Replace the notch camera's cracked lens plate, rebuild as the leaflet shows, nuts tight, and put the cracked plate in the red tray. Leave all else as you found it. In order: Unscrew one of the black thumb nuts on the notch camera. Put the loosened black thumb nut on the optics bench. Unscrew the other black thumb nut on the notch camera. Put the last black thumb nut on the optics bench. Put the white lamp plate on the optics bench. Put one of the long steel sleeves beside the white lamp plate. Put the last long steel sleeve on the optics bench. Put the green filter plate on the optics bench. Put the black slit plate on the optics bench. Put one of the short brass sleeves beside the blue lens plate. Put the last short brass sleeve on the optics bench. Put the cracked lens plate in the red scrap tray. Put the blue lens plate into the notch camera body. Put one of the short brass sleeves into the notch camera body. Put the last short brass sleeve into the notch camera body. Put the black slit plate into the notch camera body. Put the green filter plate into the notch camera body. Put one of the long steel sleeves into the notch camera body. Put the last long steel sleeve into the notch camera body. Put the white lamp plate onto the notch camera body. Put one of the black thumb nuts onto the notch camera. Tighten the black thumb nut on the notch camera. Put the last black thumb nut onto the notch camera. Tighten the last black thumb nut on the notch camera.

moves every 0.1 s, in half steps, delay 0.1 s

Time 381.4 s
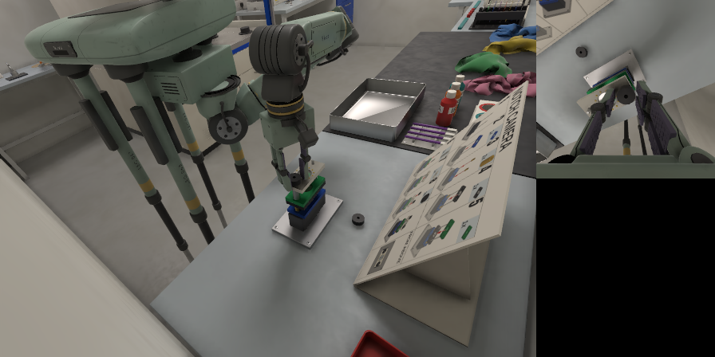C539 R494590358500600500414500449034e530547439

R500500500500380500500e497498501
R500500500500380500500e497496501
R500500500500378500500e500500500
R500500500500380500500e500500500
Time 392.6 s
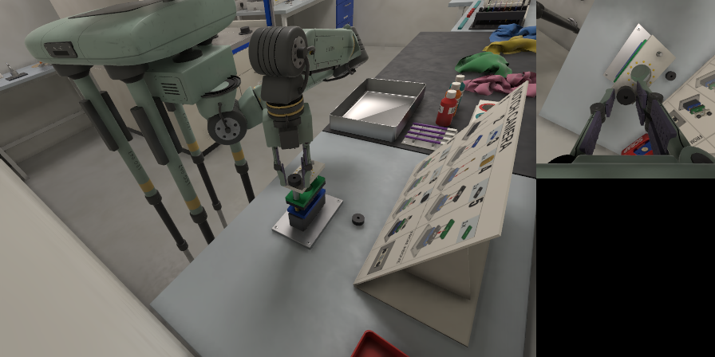C539 R494591358500600500600500509035e535558433

R500500500500386500500e474452526
R500500500500388500500e488480513
R502500501500388500500e498498504
R500500500500384500500e499498502
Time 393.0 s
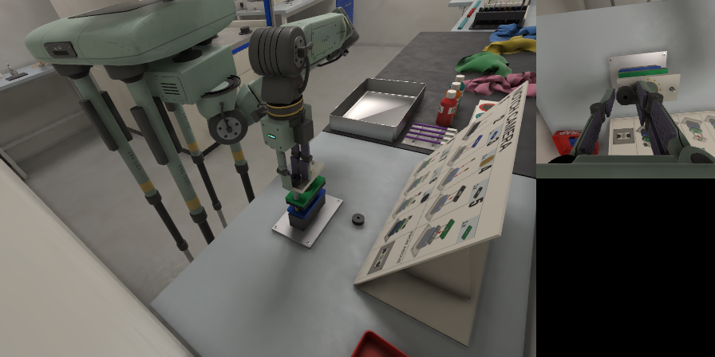C539 R494591358500600500560500580035e530547439

R500500500500386500500e499498502
R500500500500388500500e502502501
R500500500500386500500e503506497
R500500500500386500500e503506497
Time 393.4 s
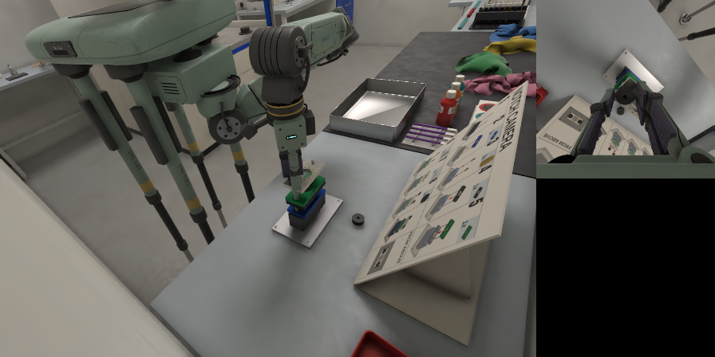C539 R494591358500600500480500598035e530547439

R500500500500386500500e497496503
R500500500500386500500e497494503
R500500500500384500500e500500500
R500500500500384500500e504506495
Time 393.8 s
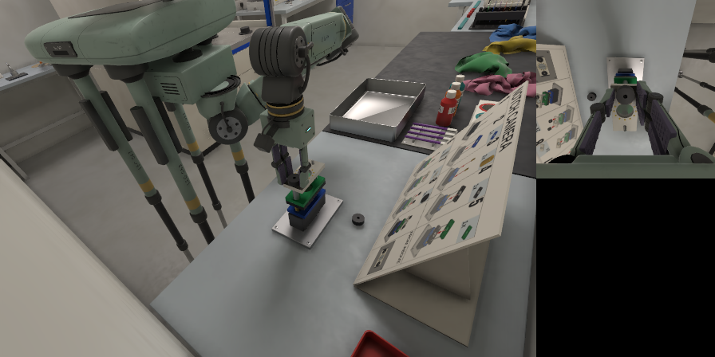C539 R494591358500600500414500551035e530547439

R500500500500384500500e504508495
R500500500500386500500e497496501
R500500500501384498500e495492502
R500500500501388498500e500498500
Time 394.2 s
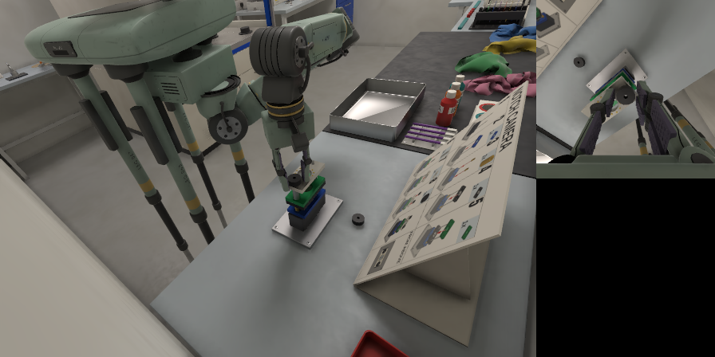C539 R494591358500600500409500459035e530547439

R500500500500388500500e503506497
R500500500500386500500e500500500
R500500500500384500500e499498502
R500500500500386500500e499498502
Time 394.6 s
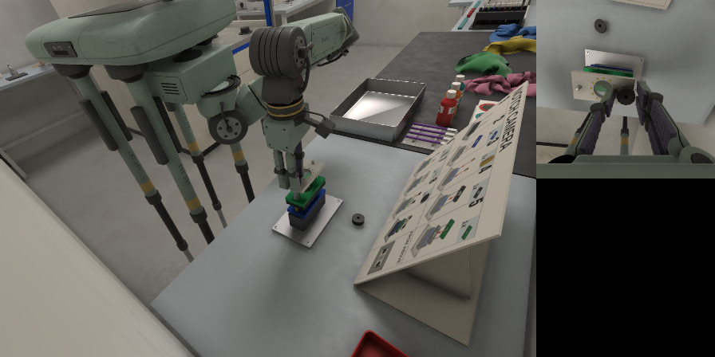C539 R494591358500600500460500408035e530547439

R500500500500386500500e499500502
R500500500500386500500e500500500
R500498500500394500483e493486508
R500500500500434500500
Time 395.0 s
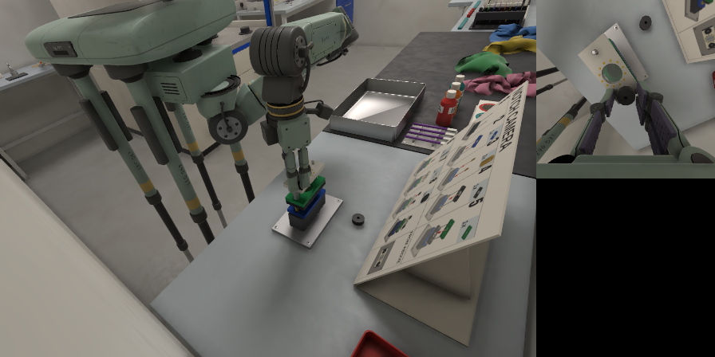C539 R494591358500600500541500409035e530547439

R500500500500474500500
R500500500
hold
hold
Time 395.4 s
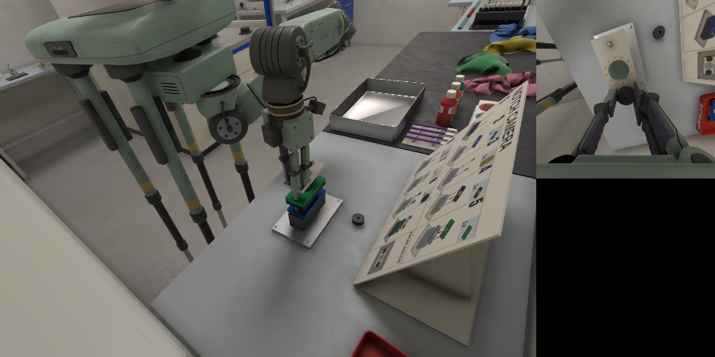C539 R494591358500600500558500419027e529544440

hold
hold
R500500500500508500500
R500500500500544500500
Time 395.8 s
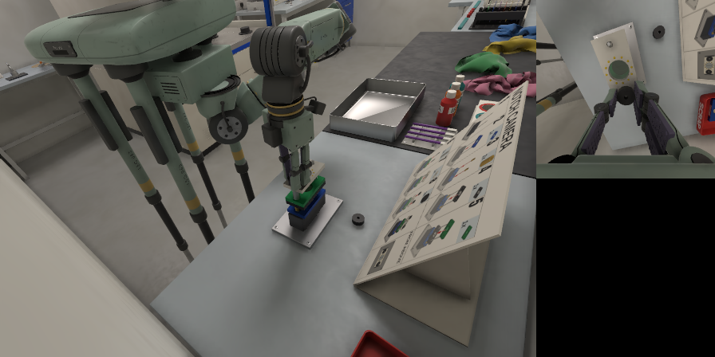C539 R494591358500600500558500418026e529544440

R500500500500584500500e531554472
R500500500500604500500
R500500500500612500500e524550473
R498500499500610500500e512526487
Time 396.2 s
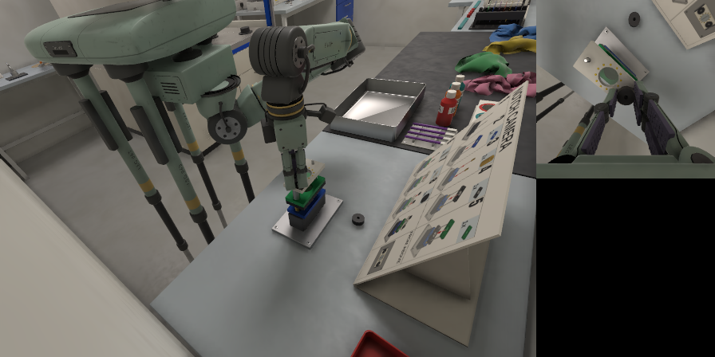C539 R494591358500600500500500400026e534553436

R498500499500608500500e504510495
R497500501500608500500e500500500
R499500502500612500500e498496504
R499500502500612500500e499500502
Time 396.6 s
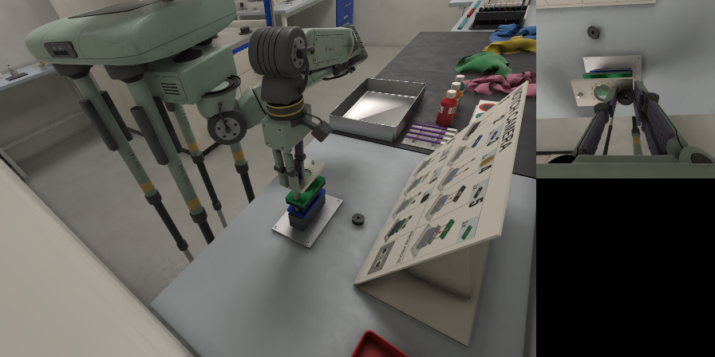C539 R494591358500600500428500430026e535557434

R499500502500608500500e501502498
R499500502500612500500e499498502
R499500502500610500500e498496504
R499500502502610501500e500500500
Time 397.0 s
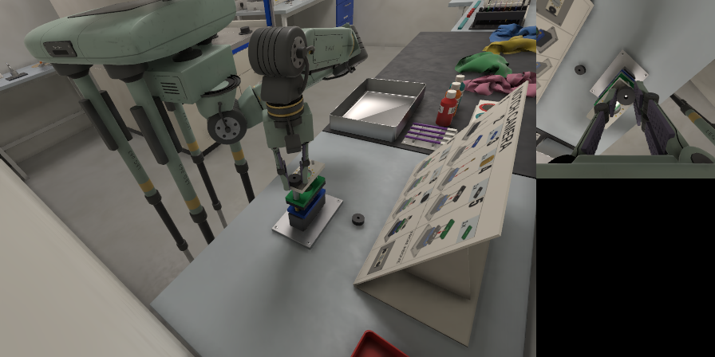C539 R494591358500600500400500504026e535557434

R499500502502610501500e501502498
R499500502500608500500e499500502
R499500502500608500500e498496504
R501500503500608500500e500502500
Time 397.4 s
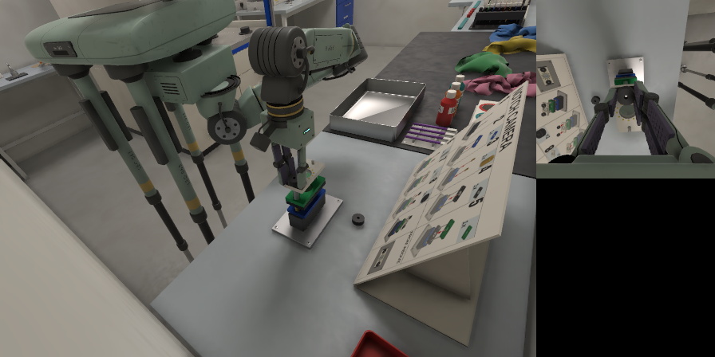C539 R494591358500600499434500575026e535557434

R501500503501608498500e501504498
R501500503501612498500e499498502
R501500503500610500500e498494506
R501500503500610500500e500500500
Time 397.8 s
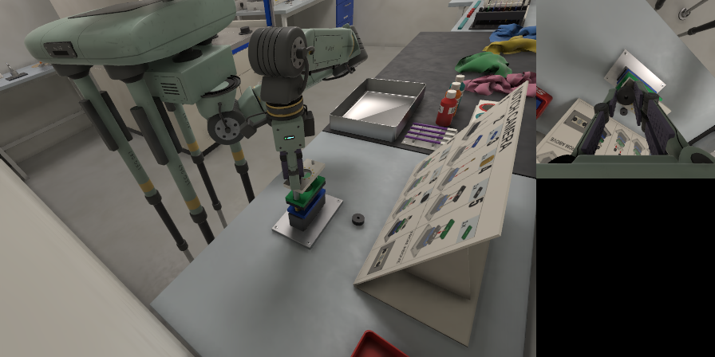C539 R494591358500600500508500600026e535557434

R501500503500610500500e501504498
R501498503500610500500e499500502
R502498501501606498500e500498500
R502500501501568498500e501500498
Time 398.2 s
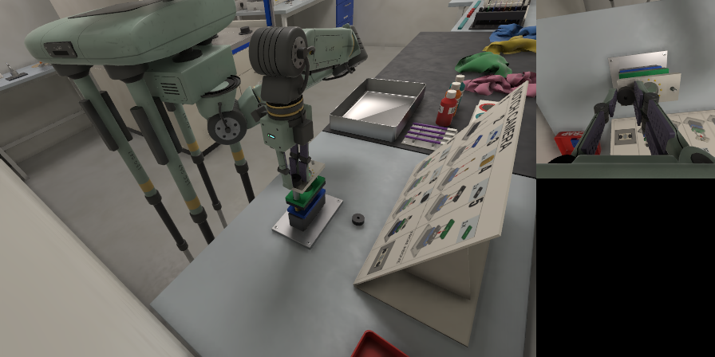C539 R494591358499600500576501565026e535557434

R503500499498528499500
hold
hold
R500500500500500500500
hold
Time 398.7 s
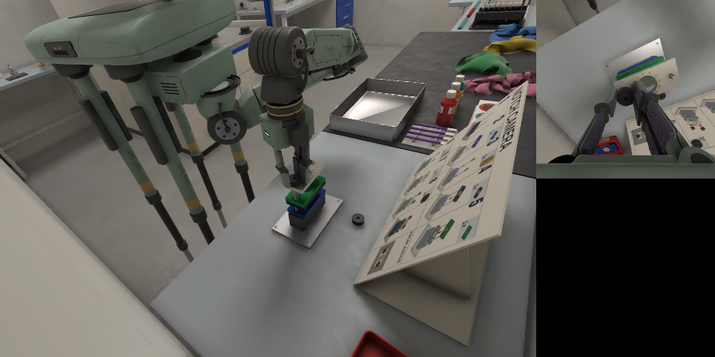C539 R494591358500600500588500548026e535557434

hold
hold
R500500500500500500513
hold
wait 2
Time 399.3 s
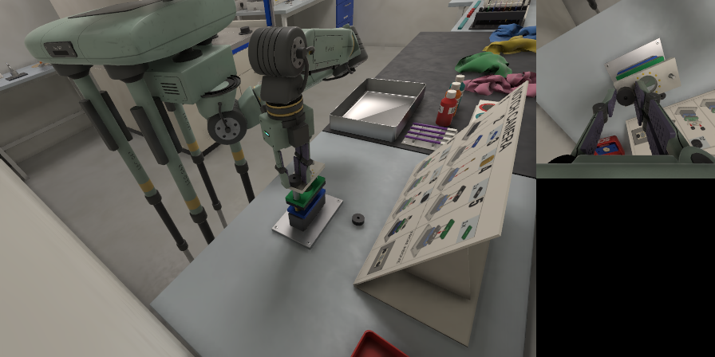C539 R494591358500600500588500548032e535557434

hold
R501488498
R503472499
R516466498500478500500
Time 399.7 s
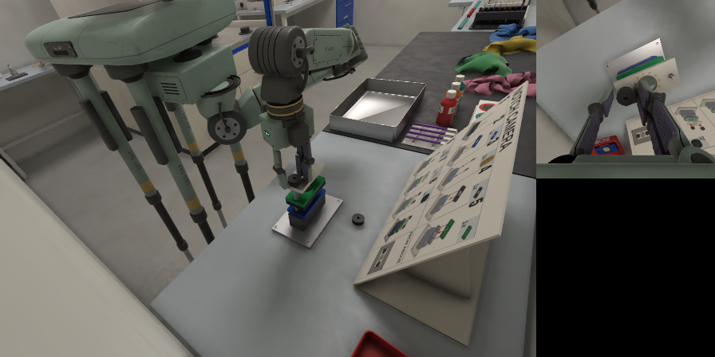C539 R494590358500600500588500548039e535557434

R533470498500448500500
R548482498500420500500
R557494497500404500500e472454542
R562506497500396500500e473458541
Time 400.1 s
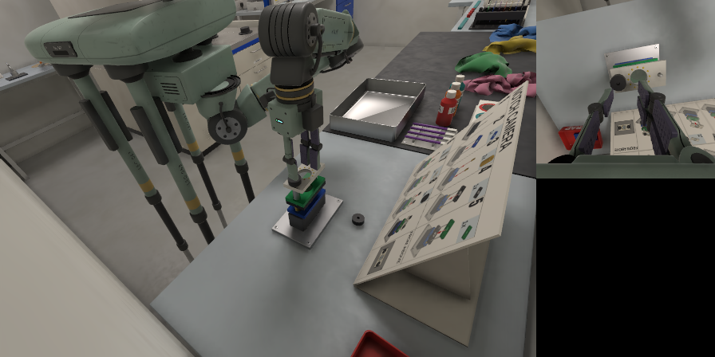C539 R502584358500600500559500580039e531548440

R564512496499394497500e489488526
R564526496499394497500e497502518
R566540497500392500500e505518515
R566550497500390500500e505516515
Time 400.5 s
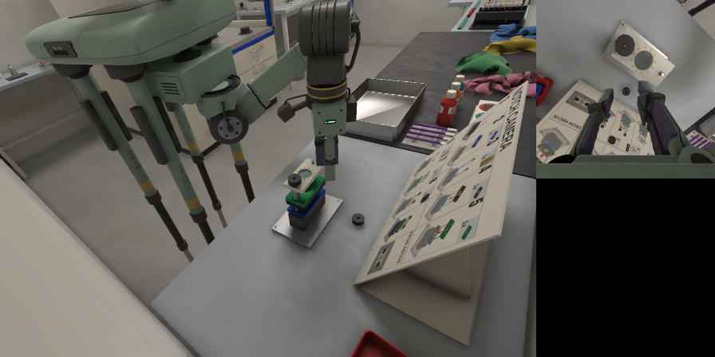C539 R514587357500600500496500600039e529547444

R564558496498394499500e513530510
R550582499501414498500e516538509
R533606498500444500500
R515600500501470498500
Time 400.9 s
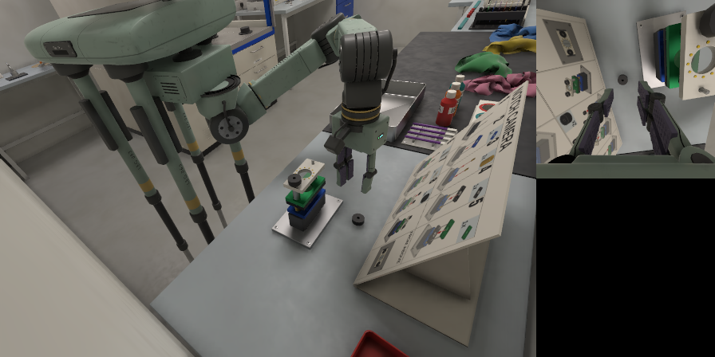C539 R527600357500600500429500571039e531553446

R504572500499490497500
R498542499
R500520500
R500506500
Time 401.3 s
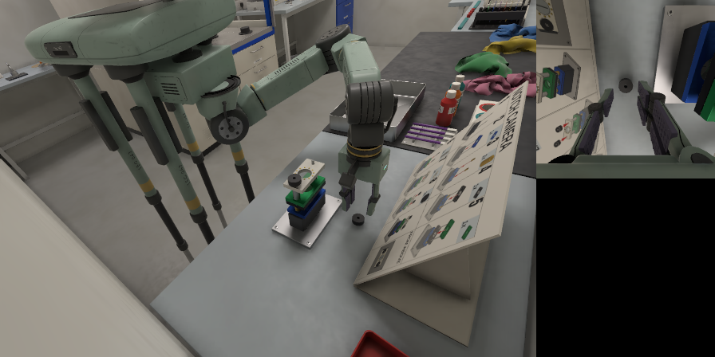C539 R529617357500600500420500561039e533559447

hold
hold
R500518500
R500538500
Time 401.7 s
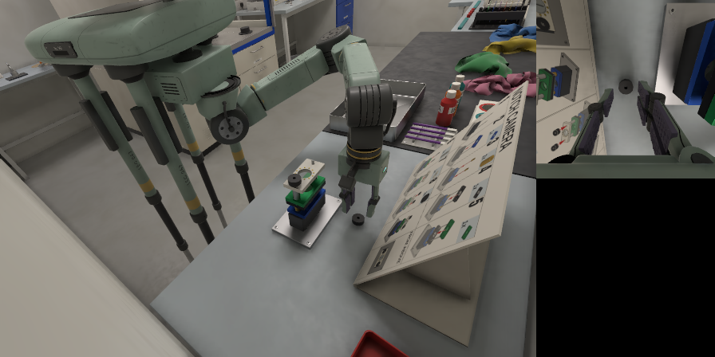C539 R529618357501600500421500561039e534559447

R500546500
R500540500
R497526501
hold
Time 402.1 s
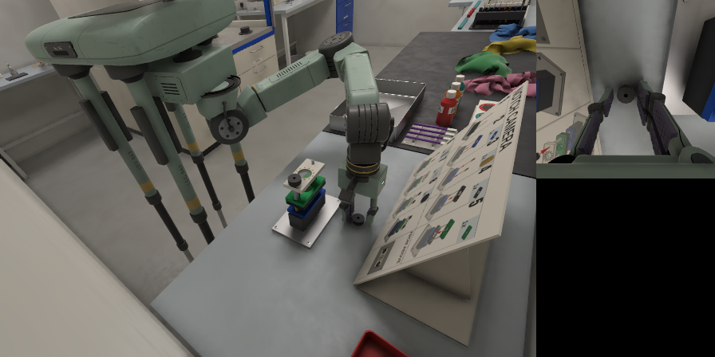C539 R529627357500600500421500561039e535563447

R500500500
R500498500499500502483
hold
R500500500500500500500
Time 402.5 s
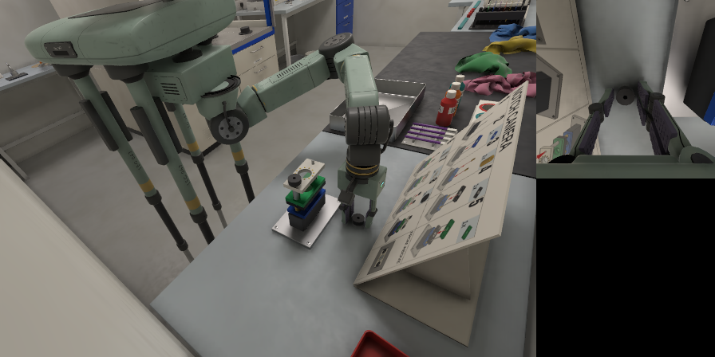C539 R529627357500600500421500561035e535563447

hold
hold
hold
R500500500500500500495
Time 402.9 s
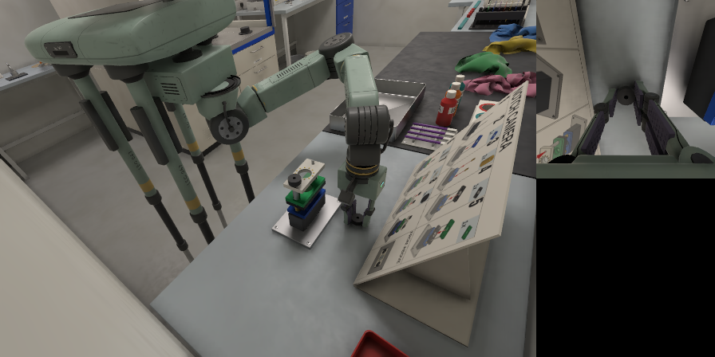C539 R529627357500600500421500561026e535563447

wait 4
R500488500
R500470500
R503432499
R500400500500496500500
R491388505500470500500
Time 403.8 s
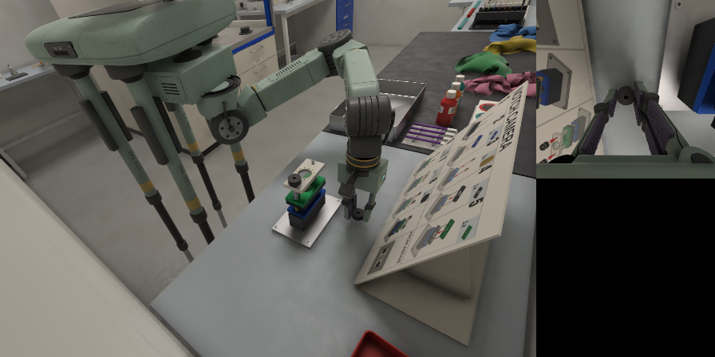C539 R529617356500600500421500561026e533557447

R482394512500440500500e482458501
R475422518502412501500e491482507
R474448522501394503500e488482513
R472466521500390500500e489486515
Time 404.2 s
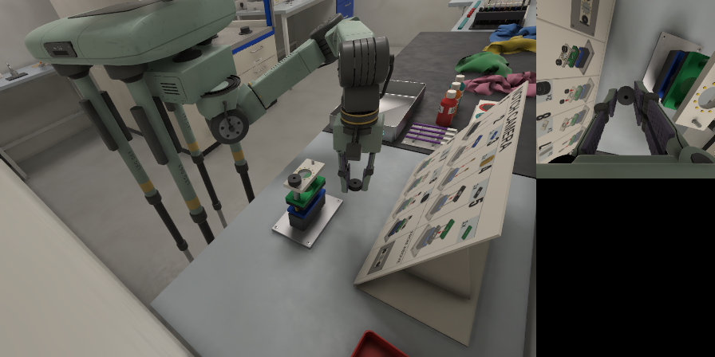C539 R525599359500600500403501526026e530552448

R469466522500388500500e484480517
R469466522502388501500e484478517
R471466523501386503500e488486514
R471468523500388500500e489490515
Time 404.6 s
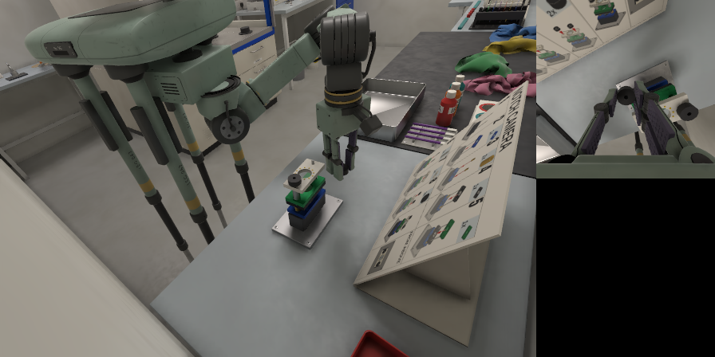C539 R519591363500600500415500447026e527547452

R469470522500386500500e485484515
R469474522500386500500e488488514
R469482522499386502500e489494515
R470492520501388503500e494500515
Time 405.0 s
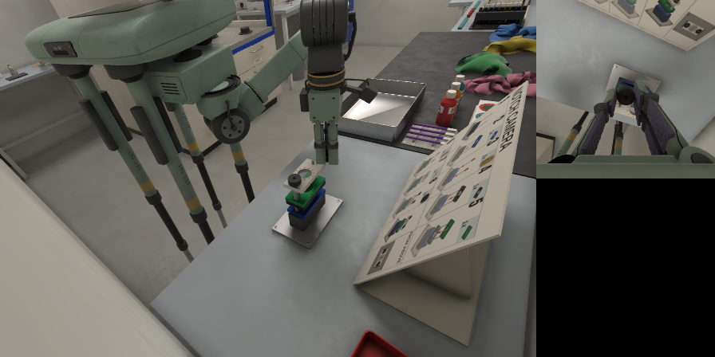C539 R513585368501600500482500402026e524545455

R473500519502396501500e494498515
R477512519502410501500e494500515
R481520514500430500500e487492521
R491520507499462502500
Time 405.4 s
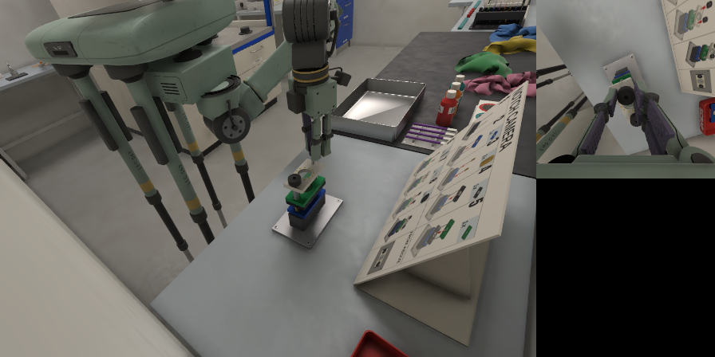C539 R507584372500600500554500416026e522544459

R497514503500486500500
R500508500
hold
hold
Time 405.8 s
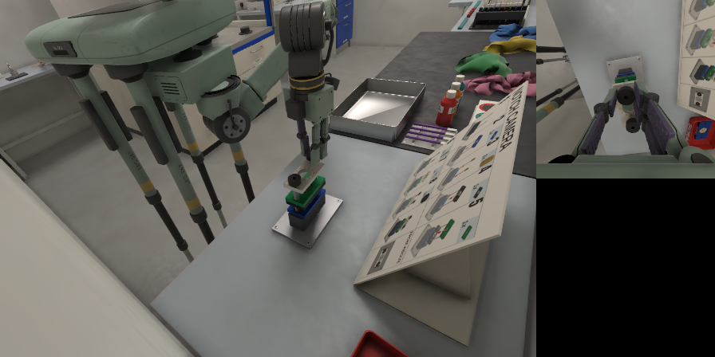C539 R506588373500600500568500426026e521543461

hold
R500502500
R500506500
R500508500
R500510500
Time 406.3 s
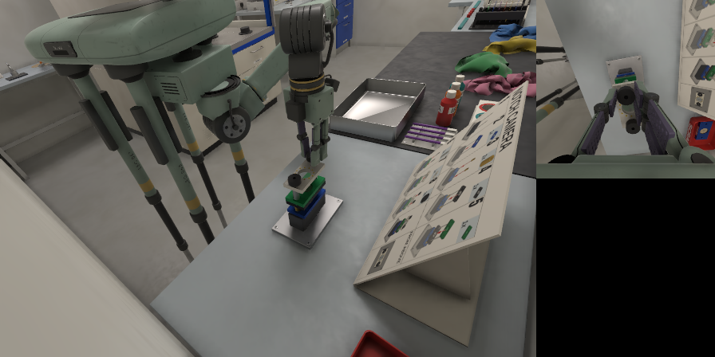C539 R506589373500600500567500426026e521543461

R500508500
hold
hold
hold
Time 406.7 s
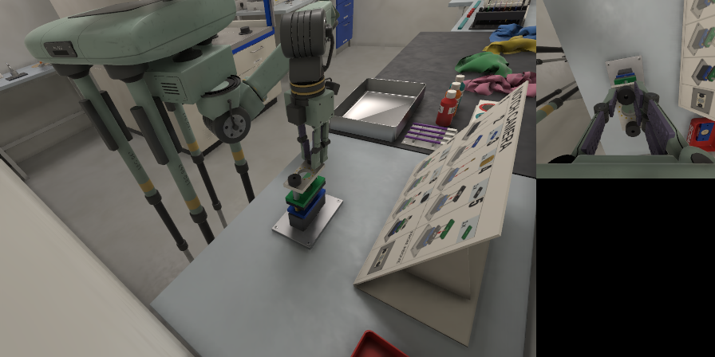C539 R506590373500600500567500426026e521544461

R500500500
R500500500499508502500
R500500500499548502500
R500502500500592500500e541560478
R500502500500614500500
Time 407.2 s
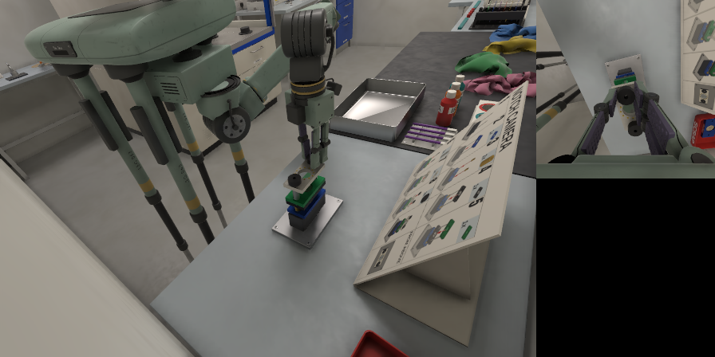C539 R506590373500600500556500417026e523546460

R500502500500618500500e528544479
R500502500500620500500e509514493
R500502500500620500500e500500500
R500502500500618500500e497498501
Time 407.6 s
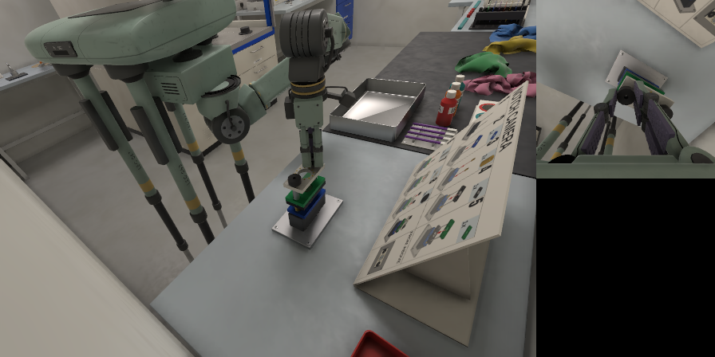C539 R506590373500600500474500403026e529556456

R500502500500618500500e497498501
R500502500500618500500e505508493
R500502500500618500500e506510492
R498502499500620500500e503504499
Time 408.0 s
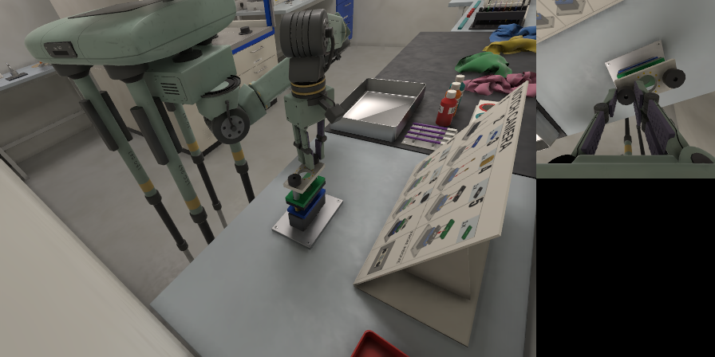C539 R506590373500600500410500457026e530556456

R498502499500618500500e498496499
R498502499500620500500e497494501
R500502500500618500500e497496501
R500502500500620500500e500500500
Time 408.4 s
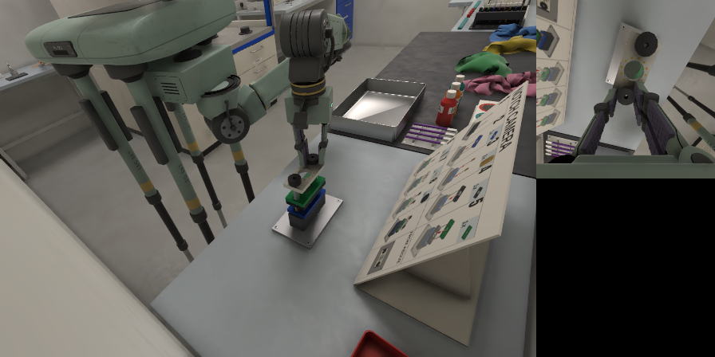C539 R506590373500600500409500541026e530556456

R499502502500620500500e501502498
R499502502501620498500e501502498
R499502502501620498500e500500500
R499502502500620500500e499500502
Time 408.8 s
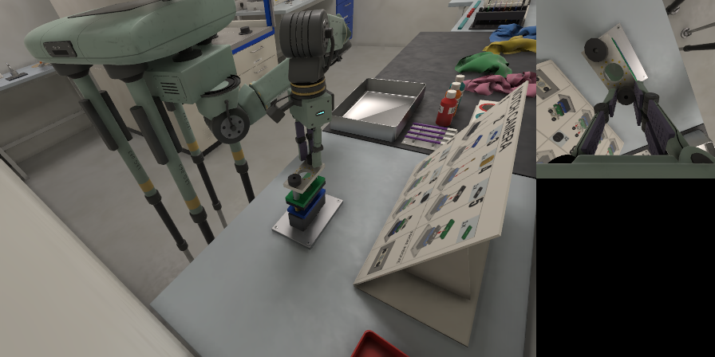C539 R506590373500600500474500596026e530556455

R499502502500616500500e497498503
R499502502500620500500e497496503
R499502502500622500500e497498501
R499502502500620500500e499500502
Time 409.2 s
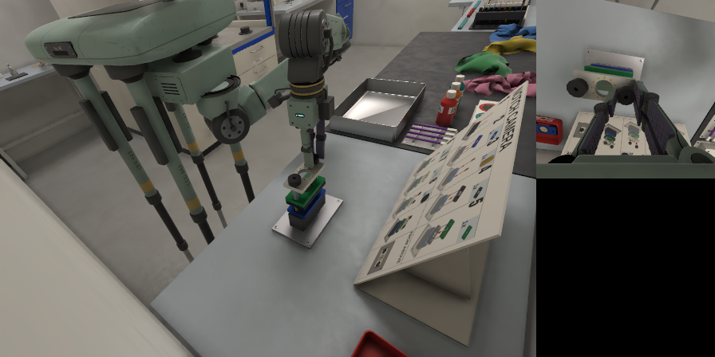C539 R505590373500600500557500582026e530556456

R500502500500610500500e503508497
R500502500500570500500
R500502500500528500500
hold
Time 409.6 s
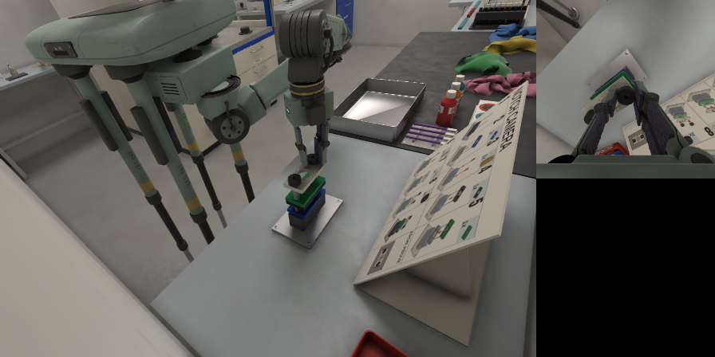C539 R505590373500600500598500522026e530557455

hold
R500502500500500500510
R500502500500500500508
hold
